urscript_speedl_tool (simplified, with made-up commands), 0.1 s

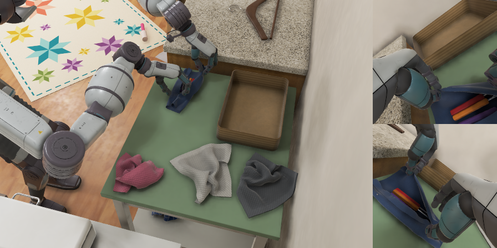R -48 1021 1056, 26 96 -1, 96 -26 -6, 44, tips 21 26 153, 30 90 155, 6 91 154. L 65 1006 1167, 0 100 0, -96 0 28, 0, tips 23 -51 151, 31 -69 154, 7 -64 152. Camera 1079, 0 76 65, 100 1 0

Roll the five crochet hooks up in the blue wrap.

right: speedl(in_tool([0.005, -0.003, 0.022, 0.00, 0.00, 0.00]), a=5)
right: rq_move(161)
right: set_thumb([0.000, 0.000, 0.000])
right: set_index([0.000, 0.000, 0.000])
right: set_middle([0.000, 0.000, 0.000])
left: speedl(in_tool([0.000, 0.000, 0.000, 0.00, 0.00, 0.00]), a=5)
left: rq_move(255)
left: set_thumb([0.000, 0.000, 0.000])
left: set_index([0.000, 0.000, 0.000])
left: set_middle([0.000, 0.000, 0.000])
